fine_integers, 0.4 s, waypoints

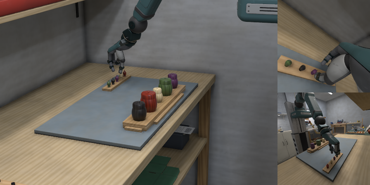R 709 -220 76, 0 0 -100, 94 -34 0, 14, tips 15 26 124, 16 67 125, 6 43 75. Base. Camera -90 1494 623, 36 -88 -33, -93 -37 -2
70918,-21956,7609,25680,18055,-13,1395,1546,2635,12390,1557,6734,12490,632,4326,7462,0,0,0

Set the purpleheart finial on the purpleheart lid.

70943,-21969,4970,25676,18034,-25,1150,1546,2935,12340,1552,6544,12439,632,4328,7292,-14,0,6
